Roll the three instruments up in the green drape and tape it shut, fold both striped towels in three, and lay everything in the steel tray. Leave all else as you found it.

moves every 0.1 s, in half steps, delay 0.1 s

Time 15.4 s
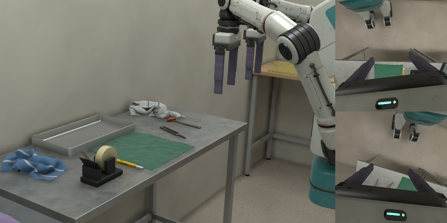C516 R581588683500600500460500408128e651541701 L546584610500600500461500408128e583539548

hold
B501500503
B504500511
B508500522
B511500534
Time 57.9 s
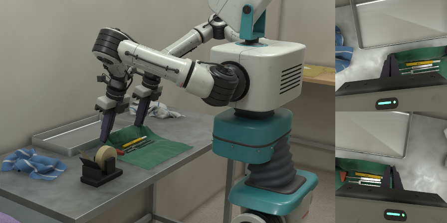C516 R475644695474595517555500583007e551546714 L447644652474595517555500583002e462548574

R518498490514502520500e511494509 L516496489514500520500e494510470
R516498489514502520500e508496504 L516498489514500520500e493510476
R516498489514500520500e501494497 L515500487514500520500e498508487
R516498489514500520500e495496493 L515500487513500523500
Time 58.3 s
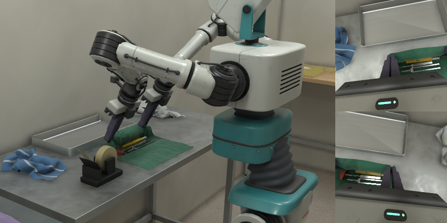C516 R479643692460587527556500583007e554543715 L450643650460588527556500583002e461549567

R518500490514500520500e492500491 L516500489513500523500
R518502490515500521500e486508490 L515500490514500520500
R515506490515500521500e479516488 L514506488514500520500
R515510490514502520500 L514510488512500521500
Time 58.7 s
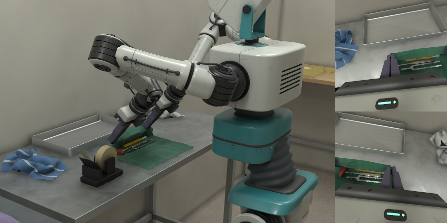C516 R483643690446576536555500583007e552543714 L454643647447577536556500583002e460552566

R514512493512502518500 L513512491512500521500
R514514493511500516500 L512514492512498518500
R510512493509500513500 L510512493509498513500
R507508495508500509500 L507508495506500508500
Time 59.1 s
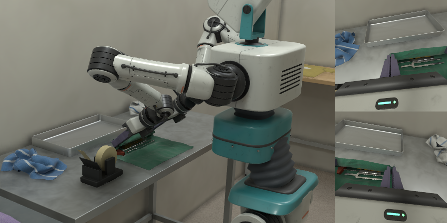C516 R486646688436565542555500583007e547550711 L457646645436564542555500583002e459560569

hold
L502502499501500502500
R500500500
hold
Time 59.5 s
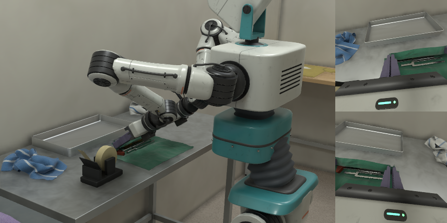C516 R486647687435562544555499583007e544552710 L458647645435561544555500583002e458563570

hold
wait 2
R503502498 L503502498
R507504495 L507502495499500498500
R508504494497500499500 L508504494
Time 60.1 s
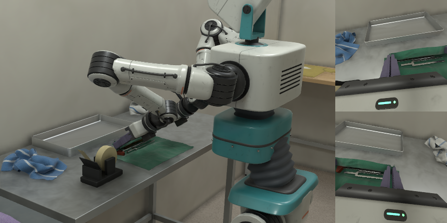C516 R487647687435562544555499583007e544553710 L458647644435562544555500583002e458564571

R509504496 L507502495499500498500e501492504
R506502498499500498500 L505502497e502494506
L502502499497500499500
hold
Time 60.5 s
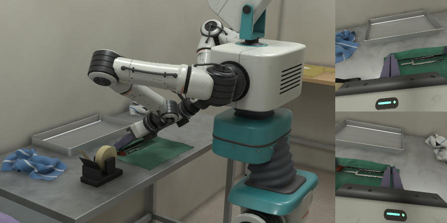C516 R488648686435563543555500583007e544553710 L460648644435563543556500583002e459563571

R500500500
R500500500500500500521 L500498500500500500526
hold
hold
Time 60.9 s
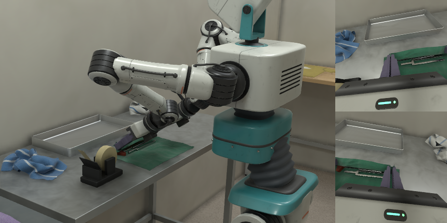C516 R488648686435563543555500583007e545553710 L460648644435563543556500583002e459563571

hold
hold
hold
hold
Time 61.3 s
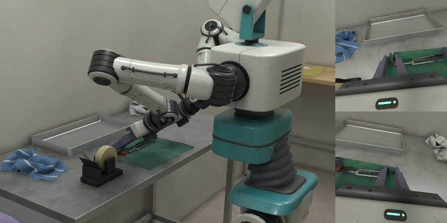C516 R488648686435563543555500583028e545553710 L460648644435563543556500583028e459563571

hold
hold
hold
hold
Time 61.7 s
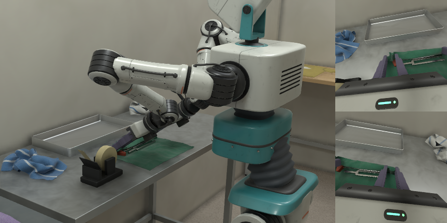C516 R488648686435563543555500583028e545553710 L460648644435563543556500583028e459563571

hold
R500490500497500495500e507480500 L500492500497500495500
R502480499492500488500 L502480499493500490500
R502472499489500481500 L503472501489500484500
R502470499487500477500 L503470501484500477500
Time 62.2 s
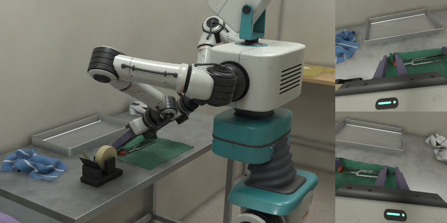C516 R488645686438567541555500583028e547549711 L460645644438566541556500583028e459560570

R498476501484500477500 L499476503485500474500
R492486503483500475500 L496486508486500476500
R486492507483500475500 L489492512484500477500e510466500
R482494510483500475500 L486494515483500475500
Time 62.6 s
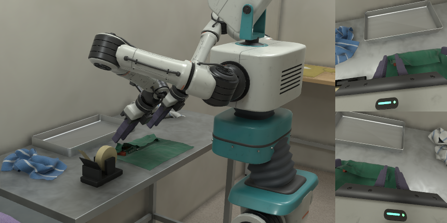C516 R488640686451581533555499583028e554541714 L460640644451581533556500583028e461550564

R477496513484500477500e504498502 L481496518483500475500
R473498514485500479500e497506499 L478498520484500477500
R481500508491500487500e496508501 L486500512491500487500
R497500502497500495500e498504501 L498500504
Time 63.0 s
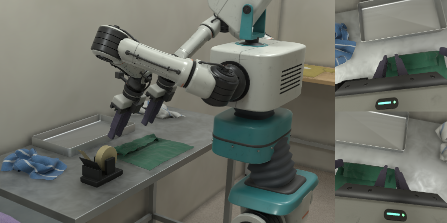C516 R483639689467592522556500583028e555540715 L455639648467592522555500583028e462546567

L502500499500500500500
R500500500
R497502502499500498540 L496502501499500498504
R487506509492500488540 L487506509492500488500
